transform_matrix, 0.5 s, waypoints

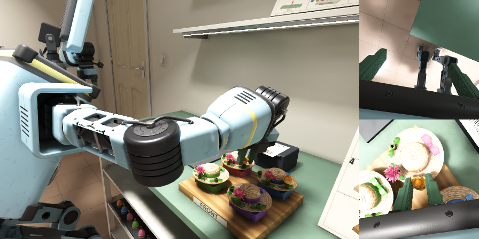R 453 -598 92, 21 30 -93, 83 -56 0, 23. L 365 215 205, 0 0 -100, 0 -100 0, 110. Base. Camera -104 -849 407, 69 65 -31, 68 -73 0
right matrix: 0.524 0.826 0.206 0.453 0.769 -0.563 0.301 -0.598 0.365 0.001 -0.931 0.092; gripper: 0.023
left matrix: 1.000 0.000 0.001 0.365 0.000 -1.000 -0.001 0.215 0.001 0.001 -1.000 0.205; gripper: 0.110
base: 0.000 0.000 0.000

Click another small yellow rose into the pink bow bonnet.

right matrix: 0.531 0.823 0.201 0.453 0.773 -0.567 0.285 -0.598 0.348 0.004 -0.937 0.098; gripper: 0.000
left matrix: 1.000 0.000 0.000 0.366 0.000 -1.000 -0.001 0.214 0.000 0.001 -1.000 0.204
